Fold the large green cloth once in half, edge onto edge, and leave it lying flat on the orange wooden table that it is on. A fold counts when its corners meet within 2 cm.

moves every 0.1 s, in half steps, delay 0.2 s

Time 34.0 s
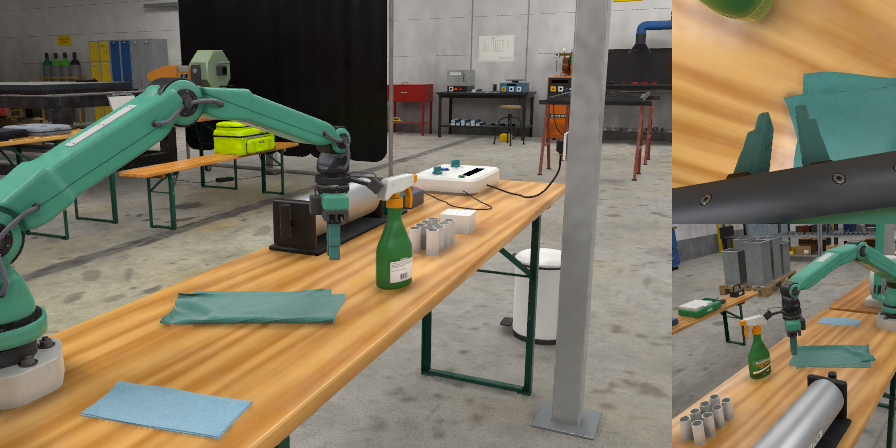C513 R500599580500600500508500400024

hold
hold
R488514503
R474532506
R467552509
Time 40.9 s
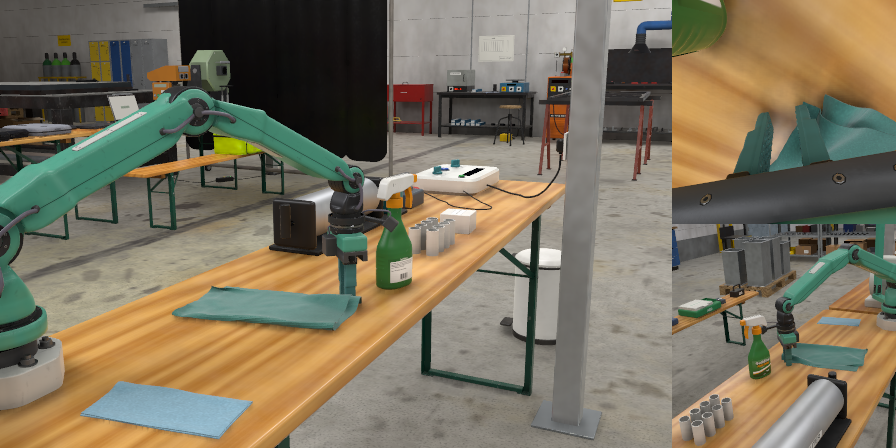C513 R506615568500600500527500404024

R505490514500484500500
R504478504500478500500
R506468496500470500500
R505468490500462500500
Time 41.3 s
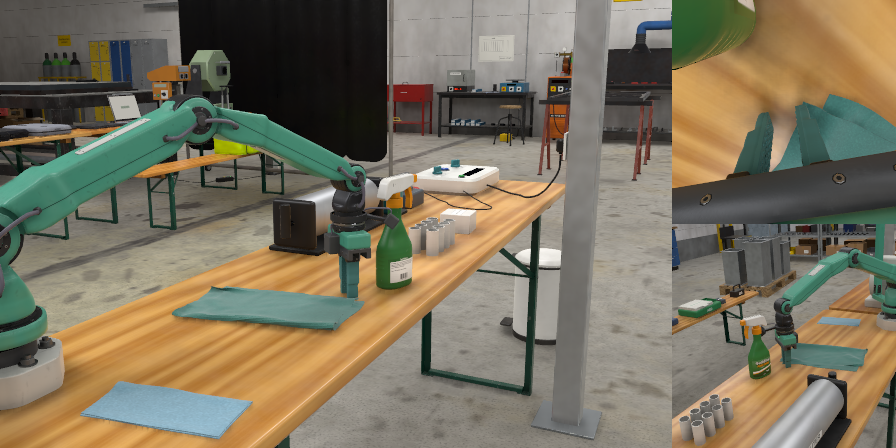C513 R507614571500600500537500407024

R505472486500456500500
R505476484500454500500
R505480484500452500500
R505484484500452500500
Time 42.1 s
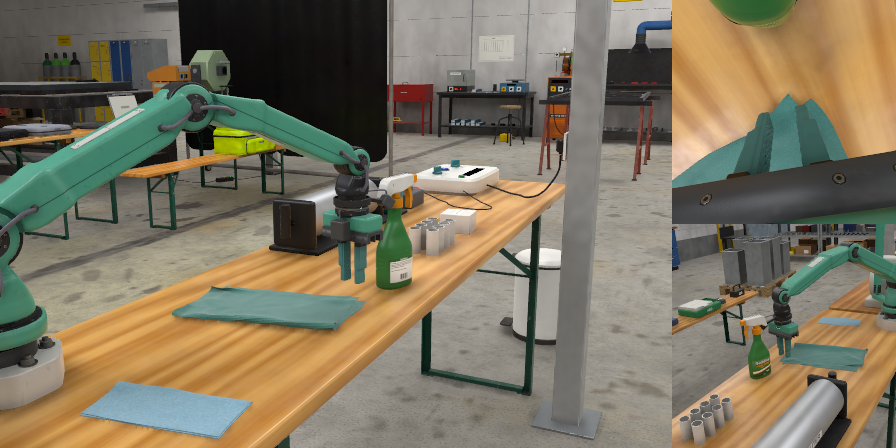C513 R509606567500600500579500438024

R503498490500452500500
R501500492500456500500
R500500496500468500500
R500500498
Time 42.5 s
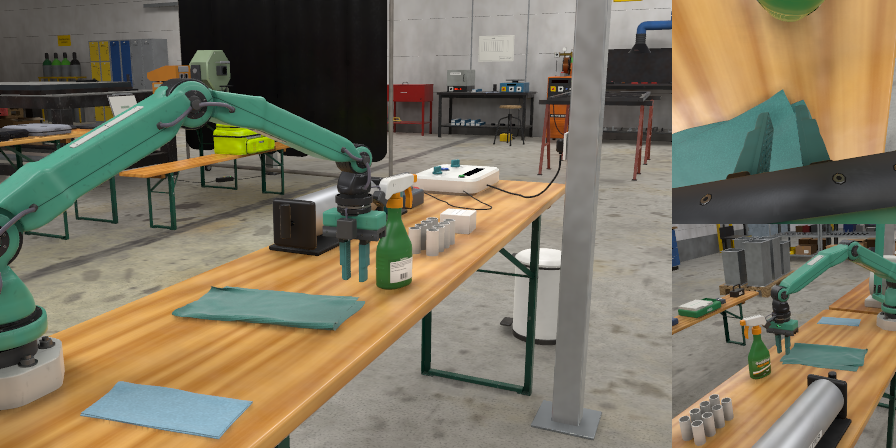C513 R509605565500600500593500462024

hold
hold
hold
R501518508
R501534514500502500500
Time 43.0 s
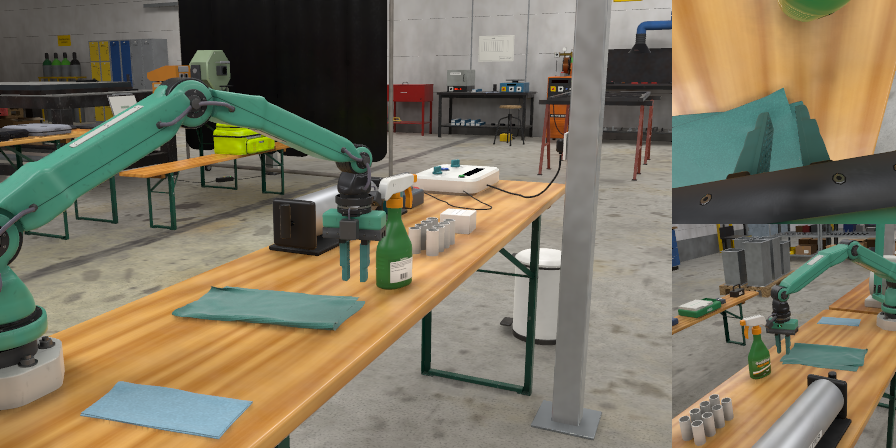C513 R509605564500600500595500469024

R501548516
R501548512500504500500
R501540508
R500528504
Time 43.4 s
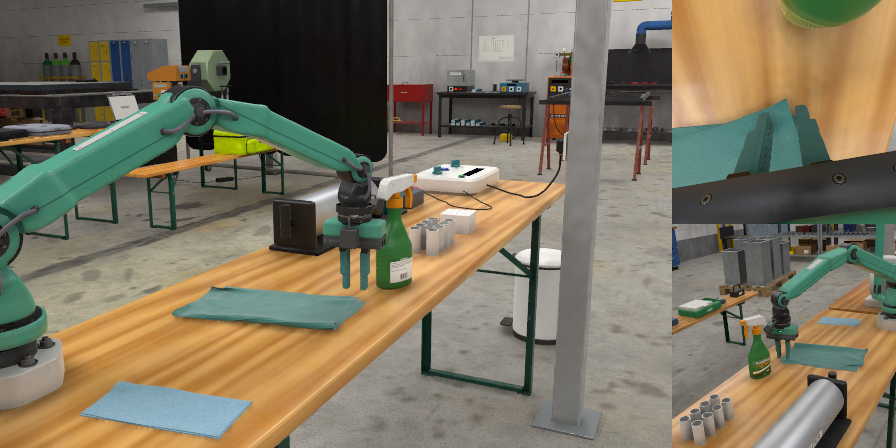C513 R509612567500600500595500468024

R500516502
hold
hold
R500504500500500500476
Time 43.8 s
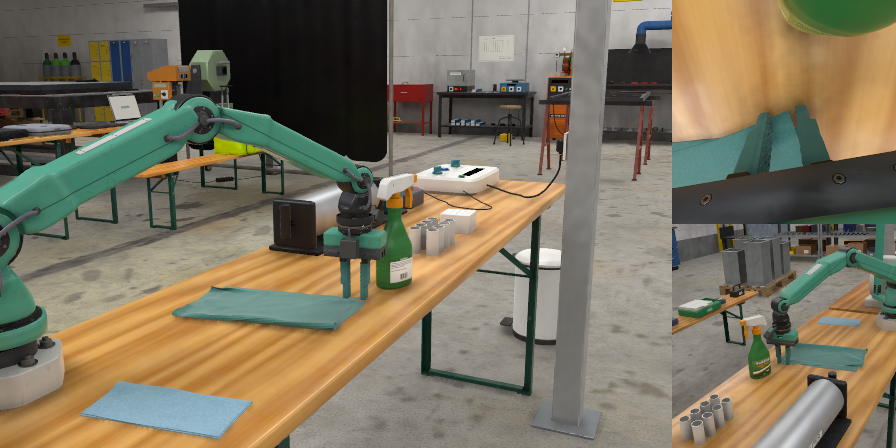C513 R510615567500600500594500467024

hold
hold
hold
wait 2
R500502498
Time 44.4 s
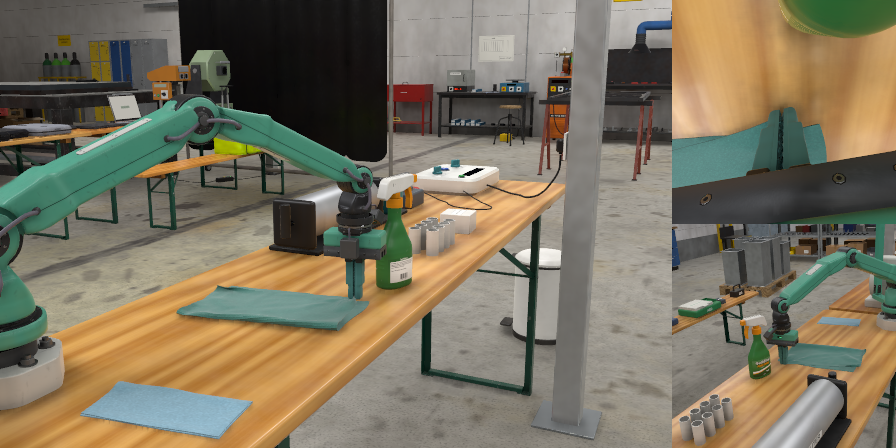C513 R510615567500600500594500467002

R498490494
R495474490500502500500
R495458484
R495448482500504500500
R496446478
R496448476500504500500
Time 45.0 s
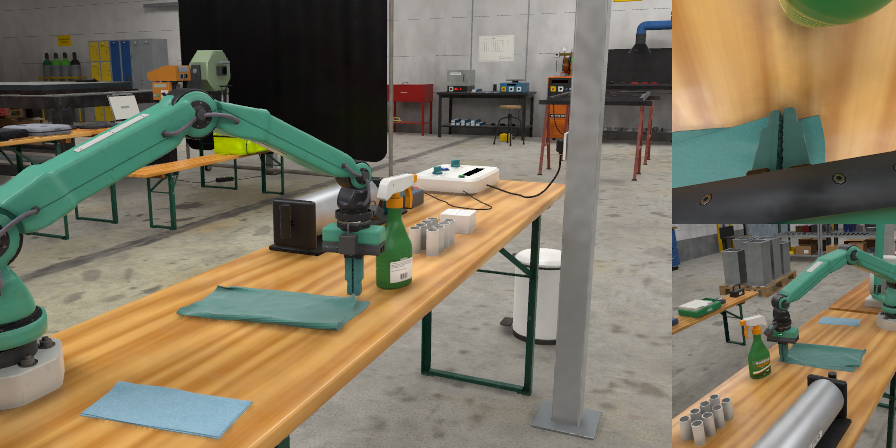C513 R509611565500600500594500466002

R498452474
R500458476498504502500
R501470482
hold
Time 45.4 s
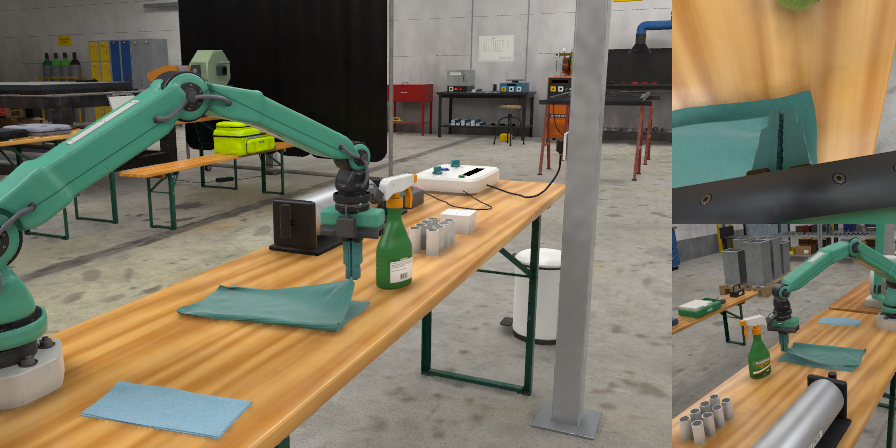C513 R508602562500600500593500464002

R500496498500500500500
R500500500
hold
R500502502
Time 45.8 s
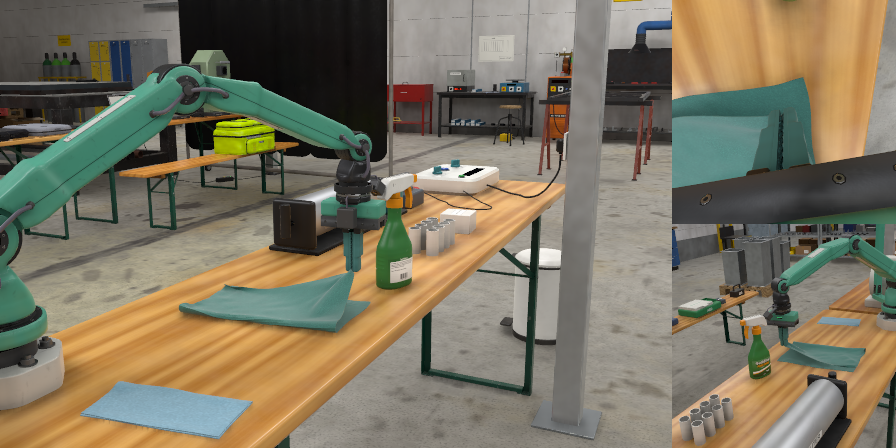C513 R508599560500600500593500463002

R506512506500502500500
R511526511500504500500
R515538513500506500500
R515544513500506500500
R515546511500506498500
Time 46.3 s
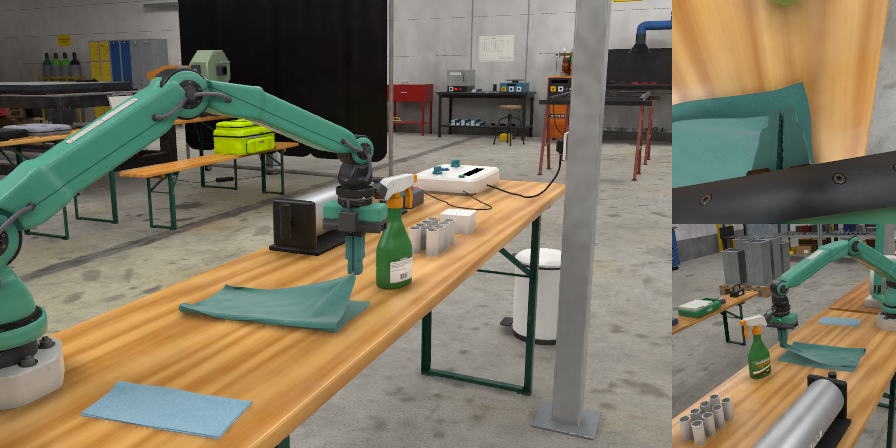C513 R510602561500600500593500462002

R515546509500506498500
R513546507500506498500
R512540505500506500500
R508528501
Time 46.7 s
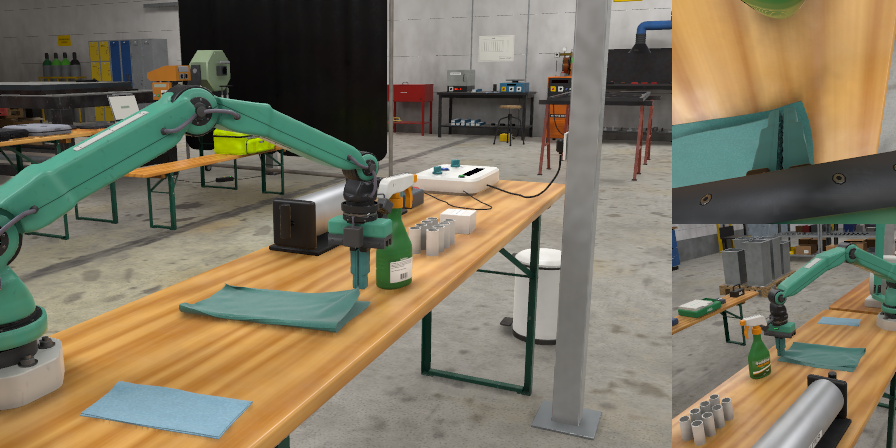C513 R512611563500600500591500459002

hold
hold
hold
R500500500500500500522
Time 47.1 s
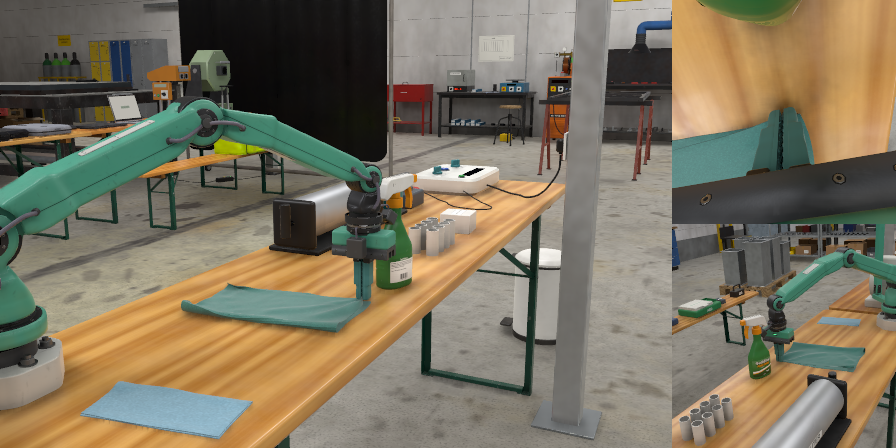C513 R513614563500600500590500457002

hold
hold
hold
hold
hold
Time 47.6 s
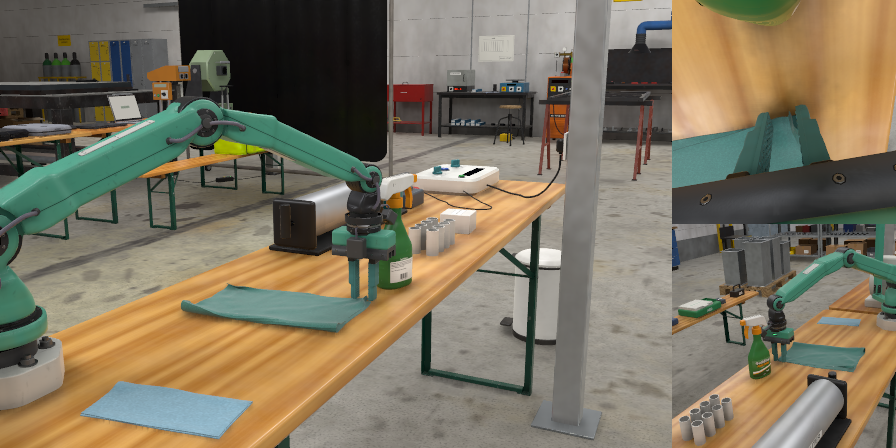C513 R513614563500600500590500457024

R486470505500502500500
R473444510500508500500
R457432517500520500500
R447444518500534500500
R439456521500542500500
R436464523500546500500
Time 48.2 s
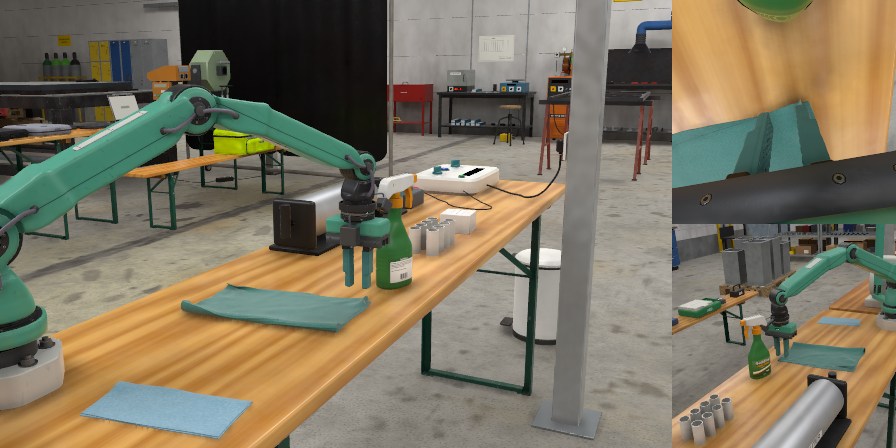C513 R509606565500600500587500451024

R432470523500548500500
R430476523500548500500
R430478523500548500500
R430482525500548500500
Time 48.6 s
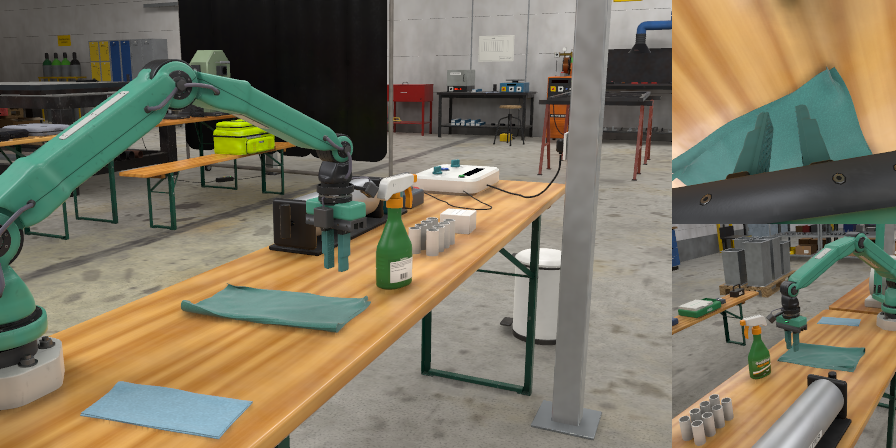C513 R497600569500600500571500429024

R428484526500548500500
R428488526500548500500
R428490526500548502500
R428494526500548502500
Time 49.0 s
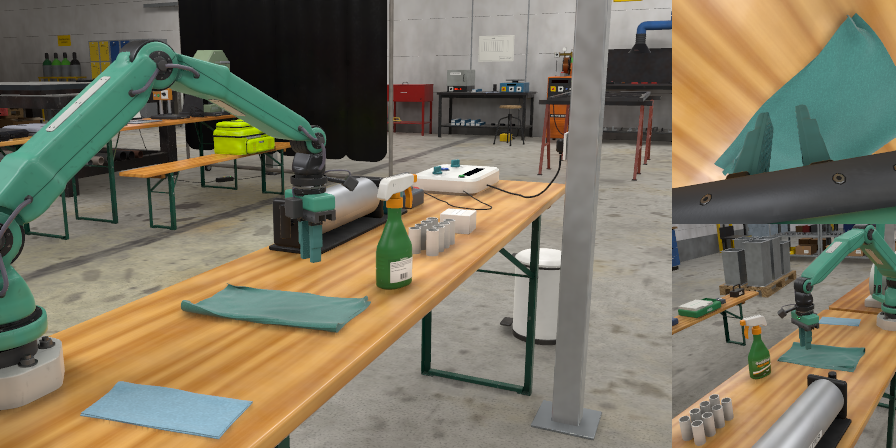C513 R485597573500600500548500412024

R426496526500548502500
R426498526500548500500
R428500524500548500500
R428504526500548500500
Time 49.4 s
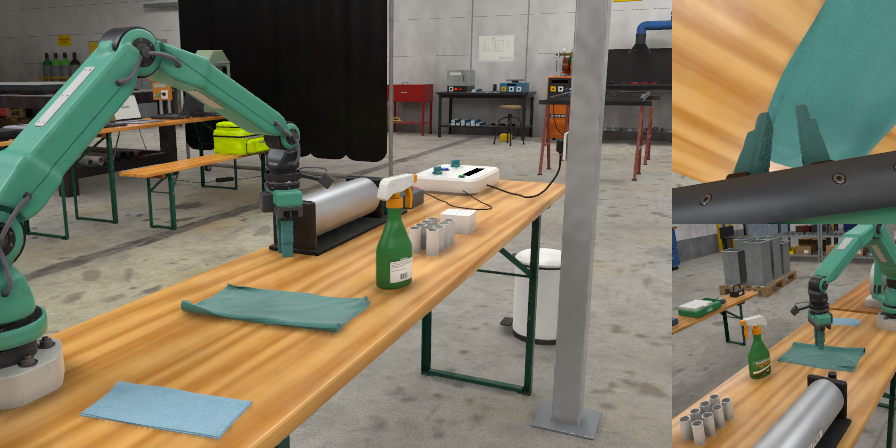C513 R473596577500600500521500402024

R428508526500546500500
R428514526500546500500
R434522523500546500500
R439528519500544500500
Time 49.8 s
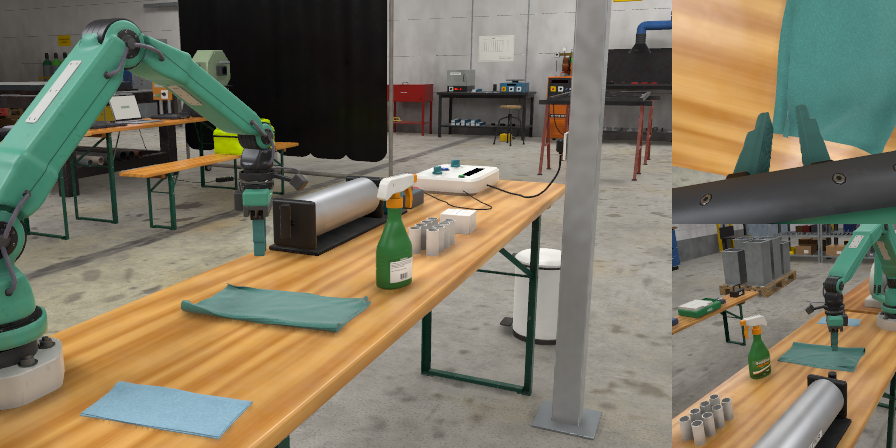C513 R460596582500600500493500400024

R459522513500532500500
hold
R494504502
hold
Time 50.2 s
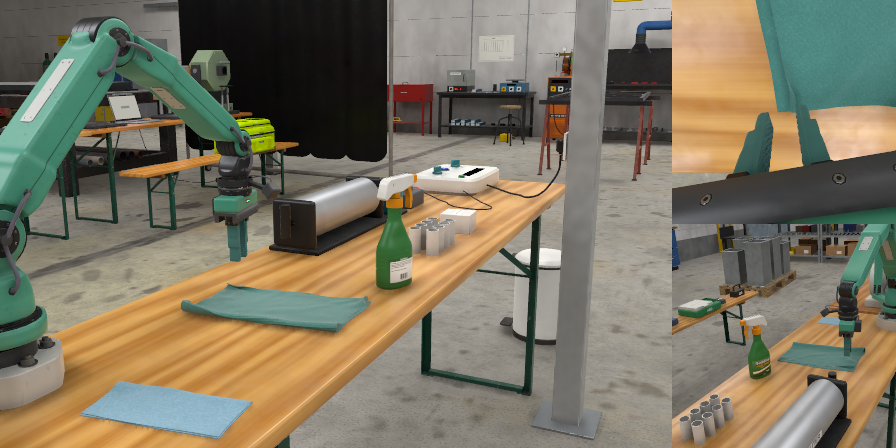C513 R451600585500600500470500404024

hold
R493510483500500500476
R483524465
R479542455500502500500
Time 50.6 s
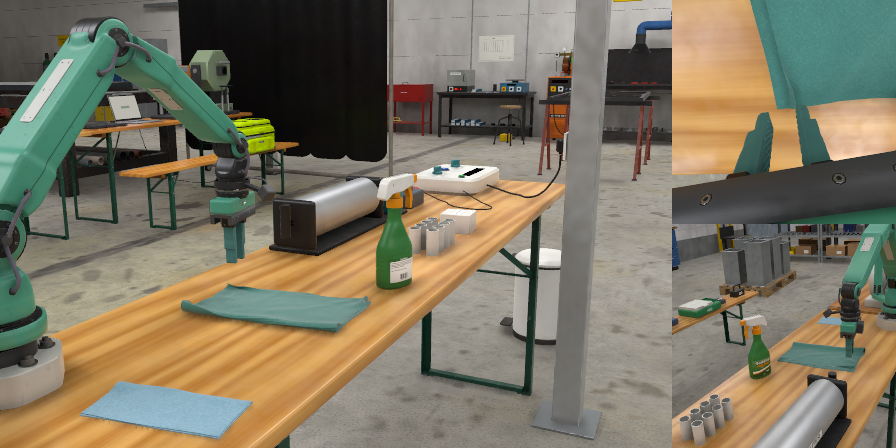C513 R450601585500600500469500405024

R479556461
R486562477
R493558492498502500500
R500538506
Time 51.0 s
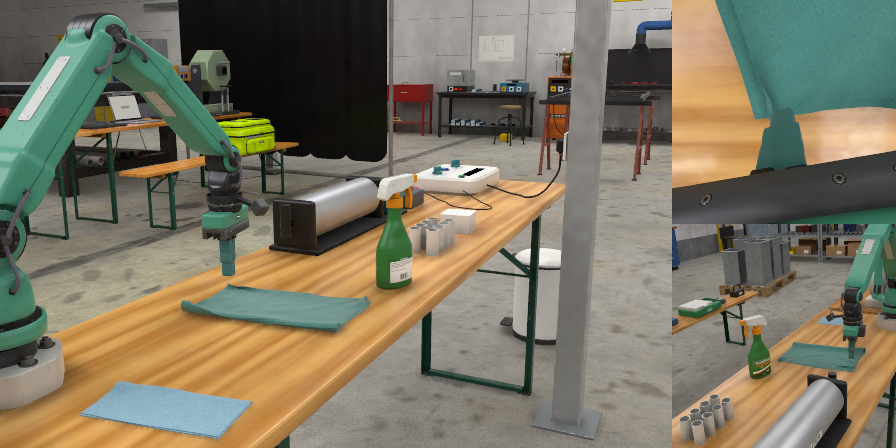C513 R447609578500600500469501405000

R505520518500502500500
R510506521
R510502523
R510500523
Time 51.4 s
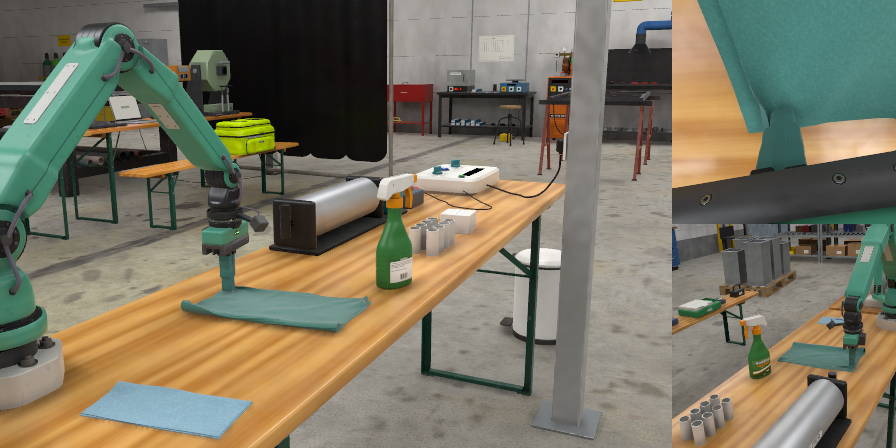C513 R447614579500600500468500405000

R508502523
R508502523
R508502521
R507502516
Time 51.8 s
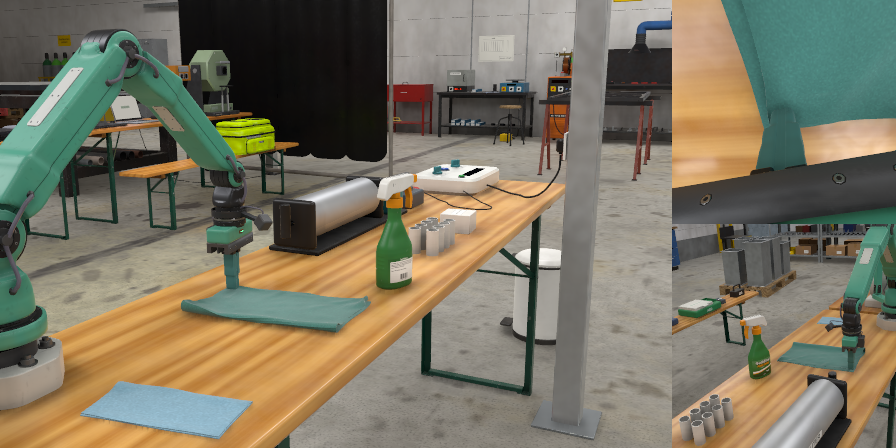C513 R449615584500600500468500405000

R505504508
R500506502
R500504500
hold
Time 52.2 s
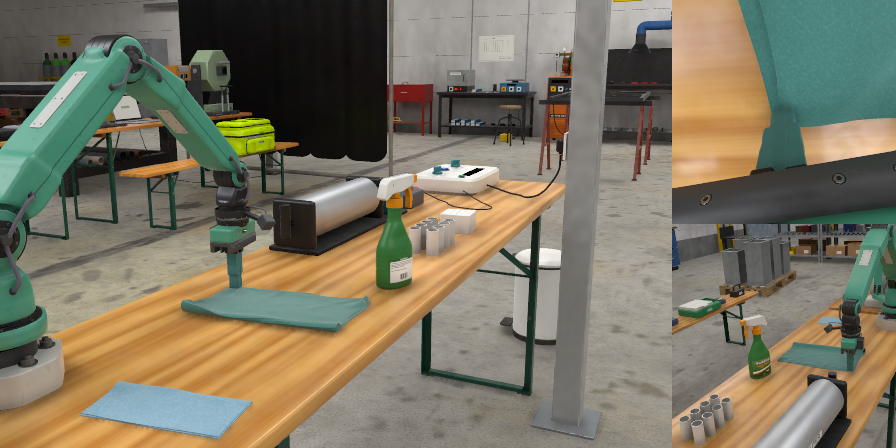C513 R450615586500600500468500405000

hold
R500476496
R497450490
R494422472
R491412455
R489418441
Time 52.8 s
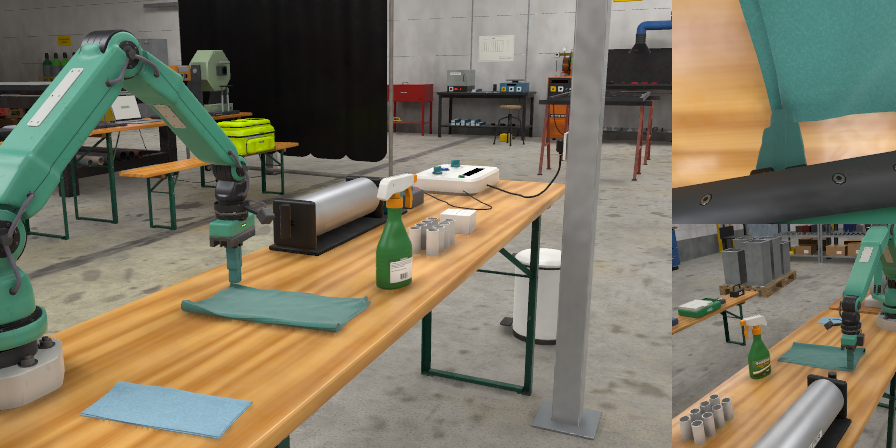C513 R449608584500600500468500405000

R487434437
R491460455
R494480476
hold
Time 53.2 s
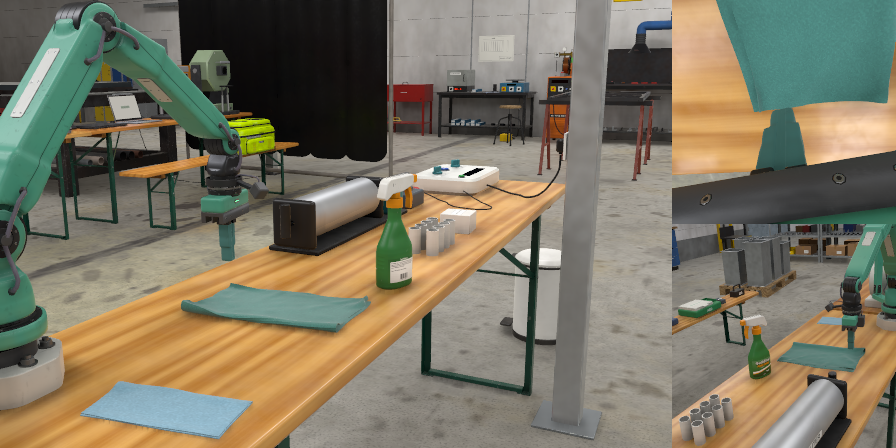C513 R448597575500600501468501405000

R500500498
hold
R498502496
R486502477
R474504454
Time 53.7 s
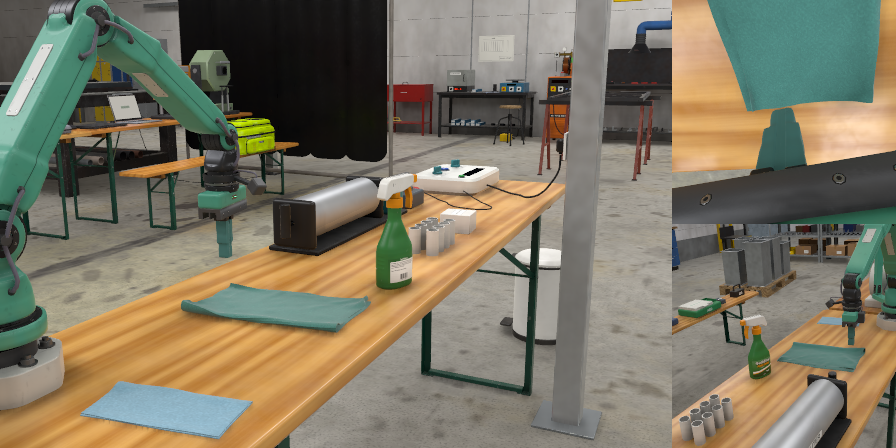C513 R447596574500600500468500405000

R463510431
R456516421
R454528417
R454540421
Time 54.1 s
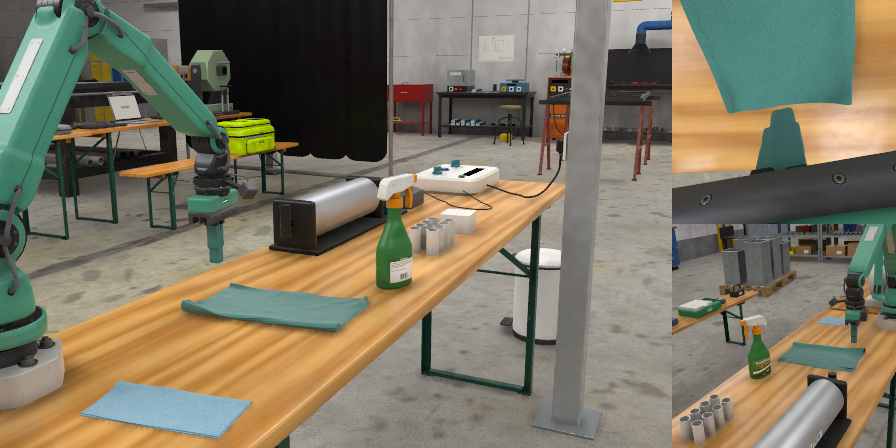C513 R442597564500600500468500405000

R463558433
R472570450
R484572469
R491562485
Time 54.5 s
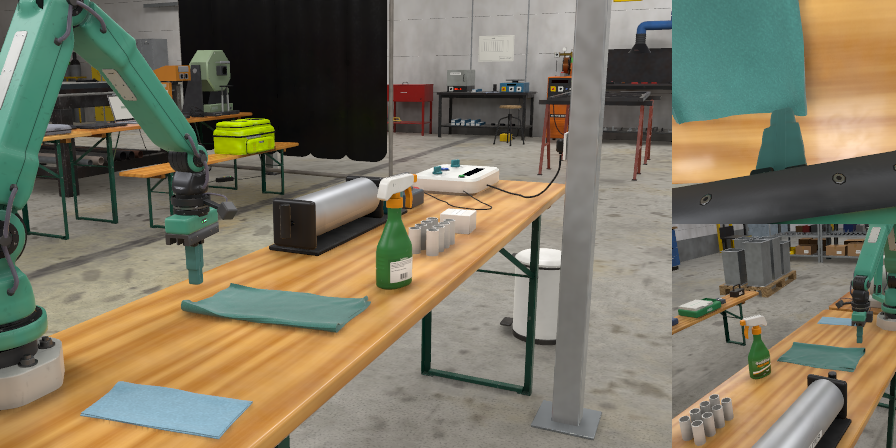C513 R436604553500600500468501405000

R496544494
R498526498
R500512500
R500506500
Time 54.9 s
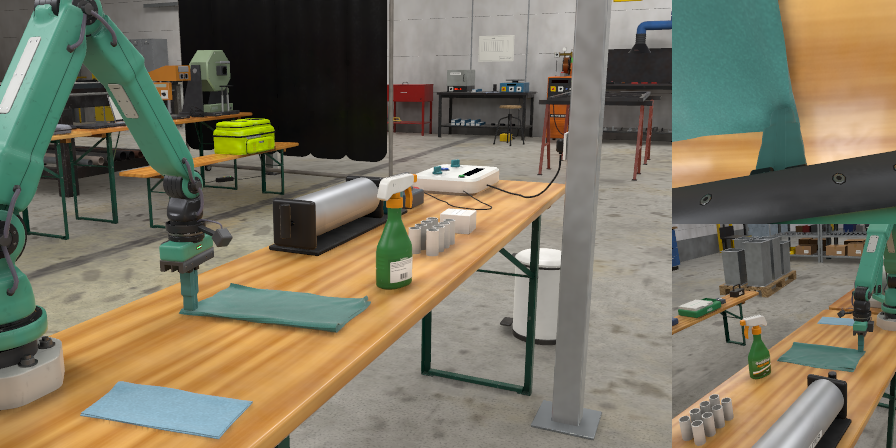C513 R434614550500600500468500405000

hold
hold
R502474502
R506446504
R515416511
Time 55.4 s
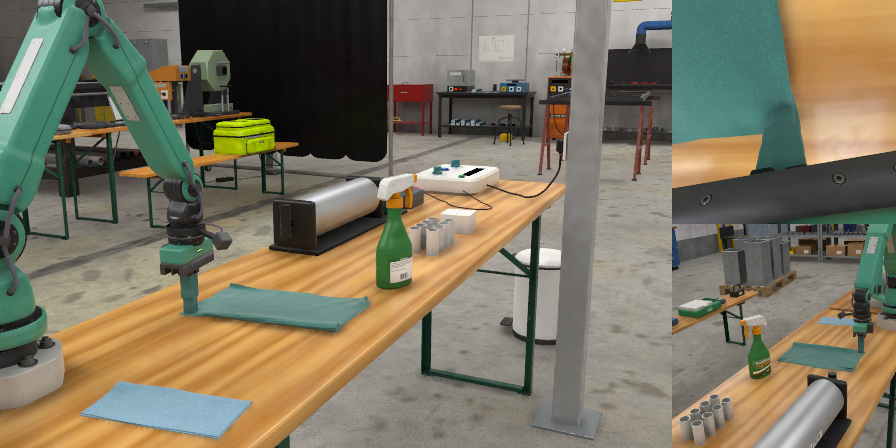C513 R434614550500600500468500405000

R523404518
R534406528
R540420531
R532450524
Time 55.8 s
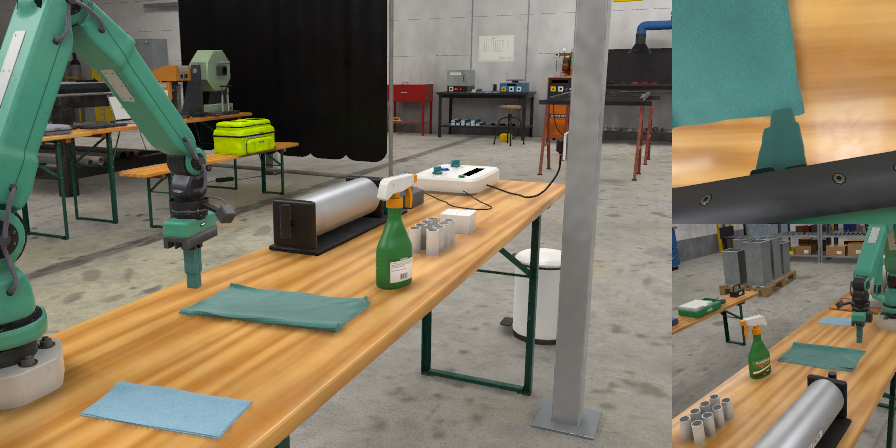C513 R437601552500600500468500405000

R517476513
hold
hold
hold
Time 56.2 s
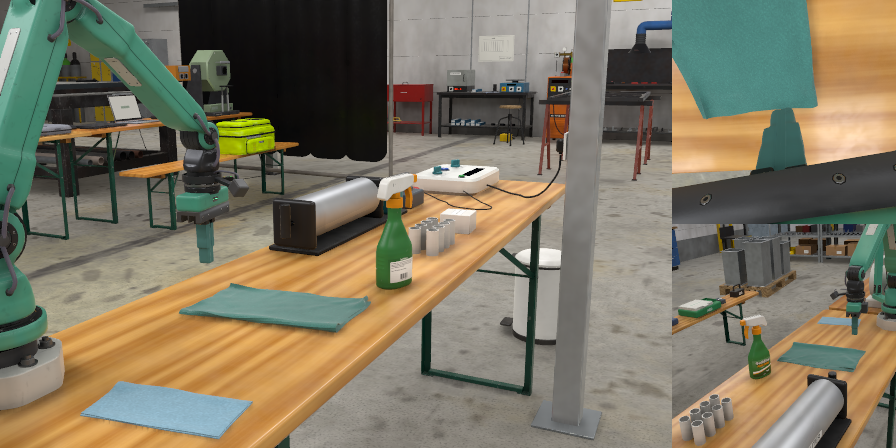C513 R441593556500600500468500405000

R501470512500510500524
R502440528500520500500
R504412554500532500500
R506404574500538500500
R507406588500540500500
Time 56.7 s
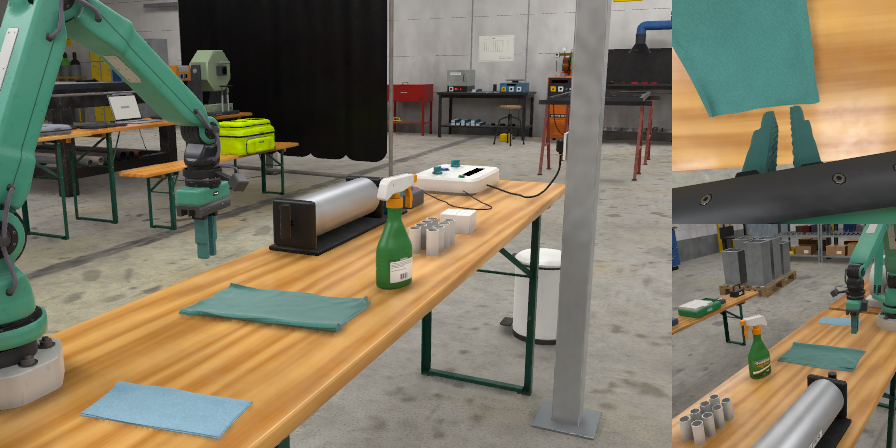C513 R442589557500600500463500407024

R507414594500538500500
R506430586500534500500
R506444574500528500500
R503466546500518500500
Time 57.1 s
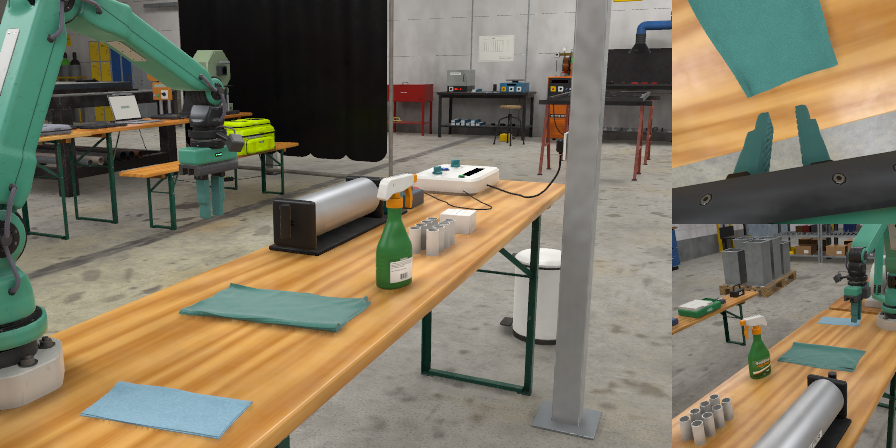C513 R443573571500600500443500418024

hold
hold
hold
hold
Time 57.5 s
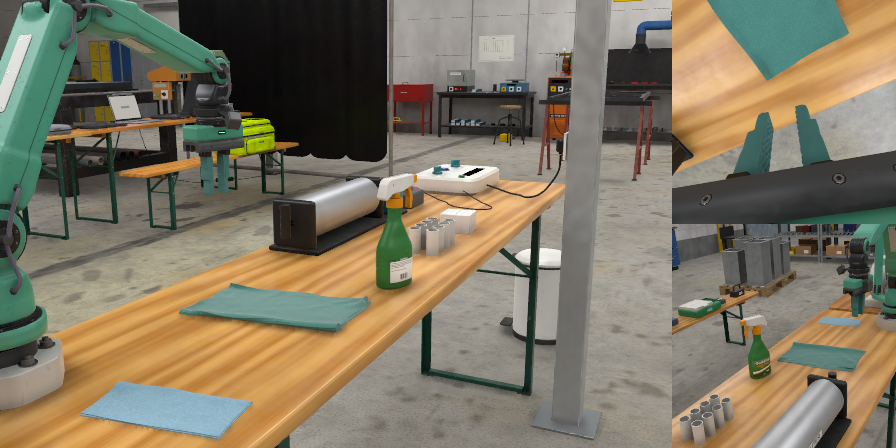C513 R443565581500600500433500426024

hold
hold
hold
hold
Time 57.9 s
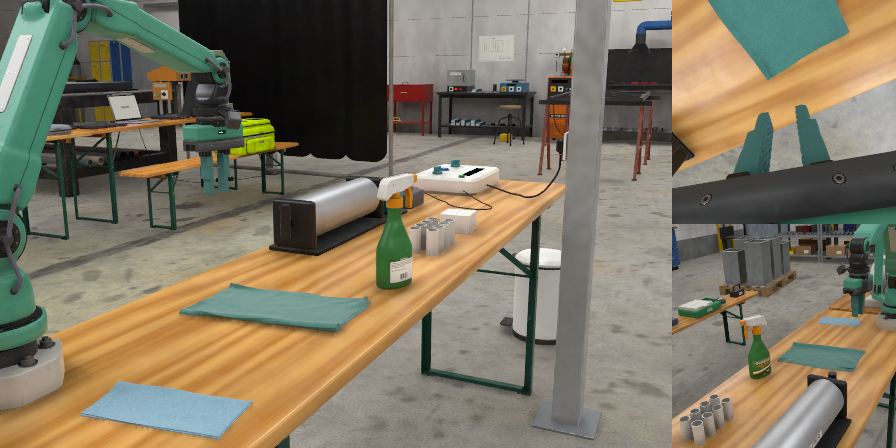C513 R443566580500600500433500426024

hold
hold
hold
hold
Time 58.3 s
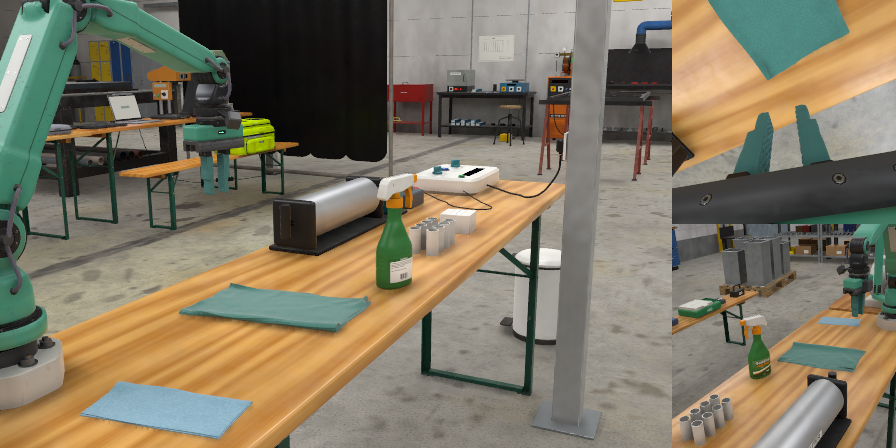C513 R443566580500600500433500426024

done
